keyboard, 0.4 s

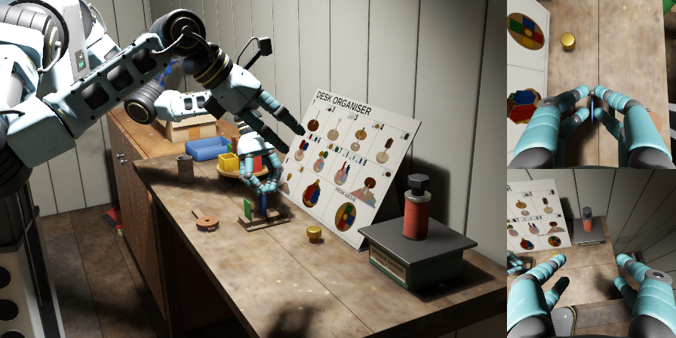R 30 238 827, 65 73 20, 29 0 -96, 69, tips 19 -42 131, 19 43 131, -19 42 131, -19 -42 131. L 2 473 1159, 18 91 -39, -92 1 -40, 5, tips 18 11 131, 19 -11 131, -19 -11 131, -19 11 131. Base. Camera 567, -2 34 94, 100 5 0

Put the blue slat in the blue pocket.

L> x5 thumb 0 -3 -2 index 0 4 -2 middle 0 4 -2 ring 0 -4 -2
